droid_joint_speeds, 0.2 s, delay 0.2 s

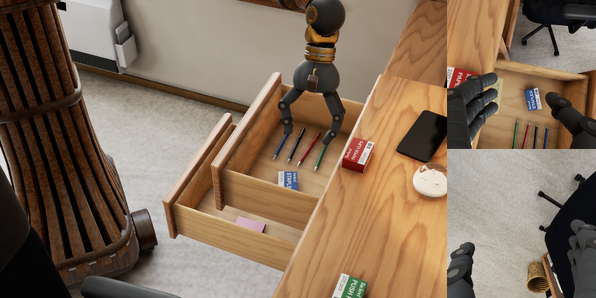R joints 45 21 51 15 -98 -103, 661 -453 824, 0 0 -100, 0 100 0, 126, tips 0 -75 145, 23 74 147, 0 74 147, -23 74 147. L joints -14 67 87 89 -55 39, 475 548 802, 36 -28 -89, -62 -78 -1, 66, tips 0 42 145, 23 -41 147, 0 -41 147, -23 -40 146. Torso joints 744. Camera 1294 129 1635, -69 20 -69, 33 94 -6

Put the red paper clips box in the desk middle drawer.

[0.00, 0.00, -0.01, 0.00, 0.00, 0.00, 0.00, 0.000, 0.000, 0.000, 0.000, 0.000, 0.000, 0.000, 0.000, 0.000, 0.000, 0.000, 0.000, 0.78, -0.34, -0.64, -0.37, -0.64, -0.44, 0.48, 0.000, 0.000, 0.000, 0.000, 0.000, 0.000, 0.000, 0.000, 0.000, 0.000, 0.000, 0.000, 0.000]
